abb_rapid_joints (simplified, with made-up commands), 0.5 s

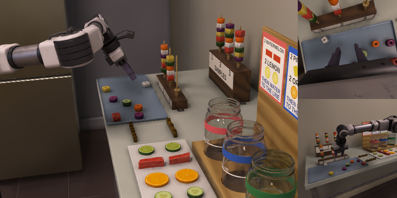R joints 27 101 -88 123 -110 83 86, 681 255 101, 50 11 -86, 23 -97 0, 43. Torso joints 623. Base. Camera 839 -1265 643, -6 92 -39, 100 5 -4
MoveAbsJ [27.4,101.1,-87.9,123.0,-110.3,82.5,85.5], v10, fine, tool0;
g_MoveTo 42.7;
Set_torso [623.1];
Set_base [0.0,0.0,0.0];

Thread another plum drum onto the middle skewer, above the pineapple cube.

MoveAbsJ [29.7,98.9,-92.6,136.4,-116.1,84.7,96.7], v200, fine, tool0;
Set_base [-0.2,0.0,0.0];
